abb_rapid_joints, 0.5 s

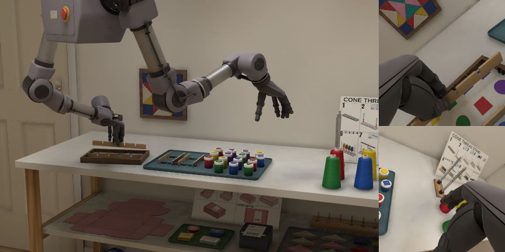R joints 18 0 95 0 -76 0, 575 -267 262, 0 0 -100, 100 0 0, 96, tips 15 -12 123, 26 105 124, 5 106 125, -16 106 122, -40 102 103. L joints -20 14 88 -24 -37 58, 355 425 67, 8 6 -100, -83 -55 -10, 0, tips 15 -41 124, 21 -54 126, 5 -53 125, -11 -51 121, -29 -50 110. Torso joints 738. Base. Camera -794 -1573 610, 60 78 -20, 79 -61 0
T_ROB_R: MoveAbsJ [18.1,-0.5,95.3,-0.5,-76.3,0.0], vmax, fine, tool0;
T_ROB_R: g_MoveTo 96.0;
T_ROB_R: Set_thumb [15.0,-12.0,123.1];
T_ROB_R: Set_index [25.9,105.4,124.4];
T_ROB_R: Set_middle [5.0,106.3,125.3];
T_ROB_R: Set_ring [-16.1,106.2,121.7];
T_ROB_R: Set_little [-39.7,102.0,103.2];
T_ROB_L: MoveAbsJ [-19.8,14.4,87.8,-23.9,-36.9,57.5], vmax, fine, tool0;
T_ROB_L: g_MoveTo 0.0;
T_ROB_L: Set_thumb [15.1,-41.2,123.6];
T_ROB_L: Set_index [21.0,-54.4,125.9];
T_ROB_L: Set_middle [5.0,-53.1,124.8];
T_ROB_L: Set_ring [-11.1,-51.2,121.4];
T_ROB_L: Set_little [-28.6,-49.6,109.7];
Set_torso [738.4];
Set_base [0.0,0.0,0.0];

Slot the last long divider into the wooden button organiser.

T_ROB_L: MoveAbsJ [-19.0,13.8,84.5,-27.8,-37.0,63.7], vmax, fine, tool0;
T_ROB_L: g_MoveTo 0.2;
T_ROB_L: Set_thumb [19.8,-74.3,105.5];
T_ROB_L: Set_index [19.1,-31.5,114.7];
T_ROB_L: Set_middle [5.0,-44.7,120.7];
T_ROB_L: Set_ring [-11.2,-46.2,119.0];
T_ROB_L: Set_little [-28.6,-49.5,109.7];
